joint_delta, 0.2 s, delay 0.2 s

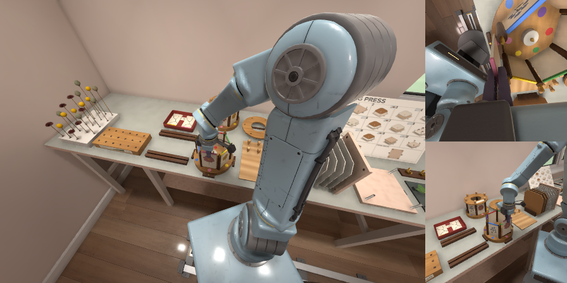R joints 26 8 41 135 -20 45 -51, 367 63 963, 1 0 -100, 86 -51 1, 4. Torso joints 473. Base. Head -18 49. Camera 15 161 1458, 63 -20 -75, -31 -95 0

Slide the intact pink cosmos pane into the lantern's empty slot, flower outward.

R504542508501447472560496 B500500500
